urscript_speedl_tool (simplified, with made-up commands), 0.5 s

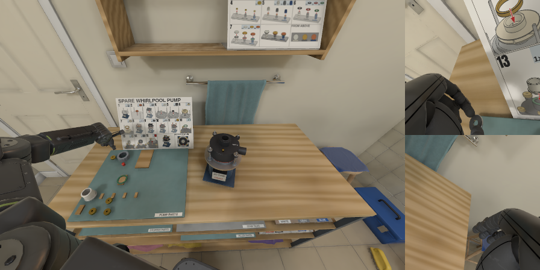R 478 229 146, 0 100 0, 31 0 95, 81, tips 13 -10 103, 18 89 104, 3 90 105, -11 90 102, -24 88 86. L -496 555 514, 0 100 0, 68 0 -74, 6, tips 15 -25 91, 15 -51 91, 6 -37 55, -9 -35 49, -18 -34 44. Base. Head 18 42. Camera 612, 0 67 74, 100 0 0

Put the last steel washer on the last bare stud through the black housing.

right: speedl(in_tool([0.000, 0.000, 0.000, 0.00, 0.00, 0.00]), a=5)
right: rq_move(0)
right: set_thumb([0.000, 0.000, 0.000])
right: set_index([0.000, 0.000, 0.000])
right: set_middle([0.000, 0.000, 0.000])
right: set_ring([0.000, 0.000, 0.000])
right: set_little([0.000, 0.000, 0.000])
left: speedl(in_tool([0.170, 0.093, -0.106, 0.00, -0.01, 0.41]), a=5)
left: rq_move(255)
left: set_thumb([0.000, 0.000, 0.000])
left: set_index([0.000, 0.000, 0.000])
left: set_middle([0.000, 0.000, 0.000])
left: set_ring([0.000, 0.000, 0.000])
left: set_little([0.000, 0.000, 0.000])
set_base([0.000, 0.000, 0.000])
set_head([0.00, 0.00])
